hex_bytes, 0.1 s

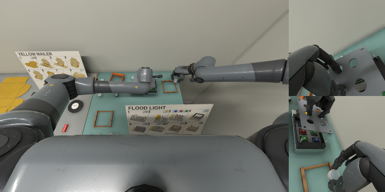R 227 551 427, 1 100 0, -72 1 69, 10, tips 16 29 124, 25 66 124, 6 45 64, -14 43 56. L -5 572 433, -1 100 2, 24 2 -97, 10, tips 17 -28 124, 25 -64 125, 6 -44 66, -13 -42 59. Base. Head 0 62. Camera 688, 0 88 47, 100 0 0

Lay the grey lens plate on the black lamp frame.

800800800800800800FFF80080080080080080080080080080080080083C8168467F37ED800FFF800800800800800800800800800800800800800800800800800
